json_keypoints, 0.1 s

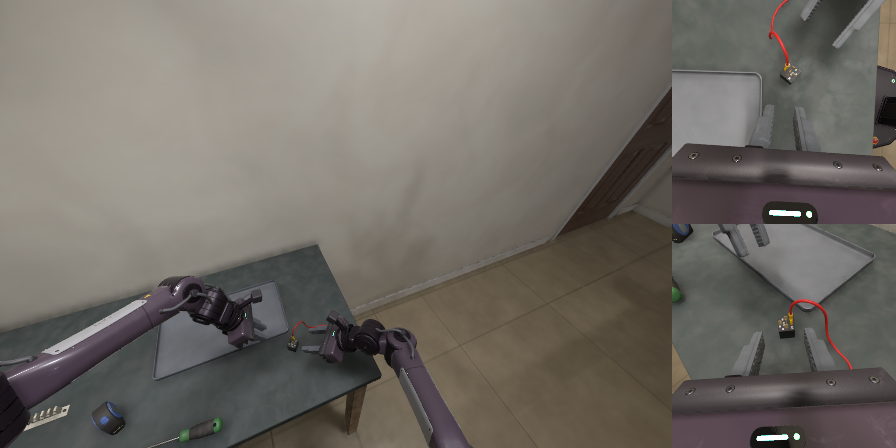R 501 20 92, 33 75 -57, 92 -40 0, 46. L 522 153 131, 9 -41 -91, -98 -20 -1, 22. Base. Camera 140 -10 850, 75 -10 -65, -13 -99 0
{"right": {"points": [462.0, -70.5, 160.5, 471.0, 32.9, 91.9, 531.6, 6.4, 91.8]}, "left": {"points": [510.7, 202.6, 239.4, 501.5, 148.9, 130.4, 542.6, 157.3, 130.9]}, "base": [0.0, 0.0, 0.000]}

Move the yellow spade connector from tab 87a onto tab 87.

{"done": true}
